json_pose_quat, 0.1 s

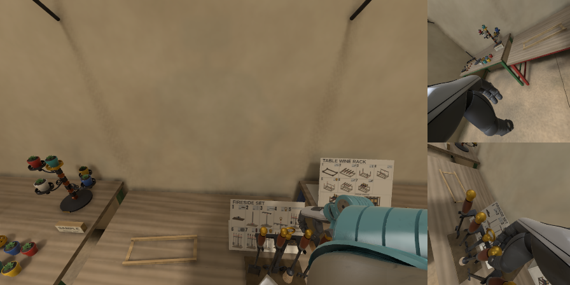R 130 -563 1078, -18 6 -98, 94 -28 -19, 19, tips 14 29 124, 21 63 125, 4 64 125. L 95 420 983, 0 0 -100, -100 0 0, 49, tips 15 -15 124, 21 -79 126, 4 -79 125. Base. Head -41 33. Camera 79 -58 1706, 64 -55 -54, -65 -76 0
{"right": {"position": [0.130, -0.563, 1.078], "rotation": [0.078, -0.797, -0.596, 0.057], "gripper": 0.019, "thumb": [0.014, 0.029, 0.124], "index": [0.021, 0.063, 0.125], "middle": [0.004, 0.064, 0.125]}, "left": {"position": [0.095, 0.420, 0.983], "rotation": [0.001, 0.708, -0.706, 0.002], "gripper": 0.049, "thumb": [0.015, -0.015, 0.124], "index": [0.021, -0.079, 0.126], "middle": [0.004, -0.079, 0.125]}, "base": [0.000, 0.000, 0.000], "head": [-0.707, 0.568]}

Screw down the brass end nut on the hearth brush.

{"right": {"position": [0.132, -0.564, 1.077], "rotation": [0.090, -0.921, -0.378, 0.036], "gripper": 0.004, "thumb": [0.016, 0.041, 0.121], "index": [0.021, 0.055, 0.123], "middle": [0.004, 0.060, 0.123]}, "left": {"thumb": [0.015, -0.014, 0.124]}, "head": [-0.706, 0.568]}
